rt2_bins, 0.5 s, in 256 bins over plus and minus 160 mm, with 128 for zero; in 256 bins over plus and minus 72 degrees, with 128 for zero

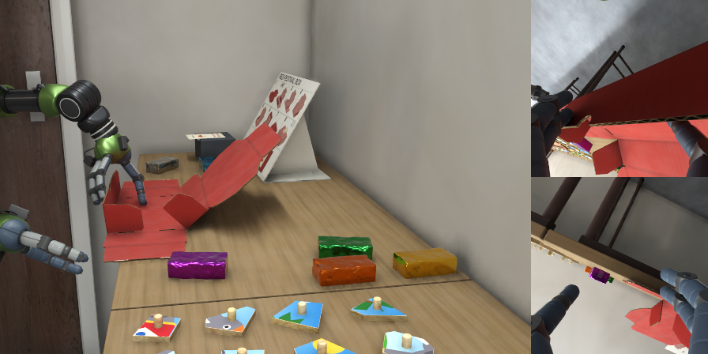R 369 -282 21, 90 -9 -43, -14 87 -48, 95, tips 0 -57 145, 12 55 147, -12 55 147. L 428 10 37, 16 -52 -84, 68 68 -29, 106, tips 0 61 146, 12 -62 146, -12 -62 147. Base. Camera 526 -1176 394, 18 95 -26, 98 -19 0

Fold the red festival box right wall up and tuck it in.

0 135 127 126 128 128 128 61 128 128 128 128 128 128 128 128 128 128 128 128 128 128 128 70 128 131 128 128 128 128 128 128 128 128 128 128
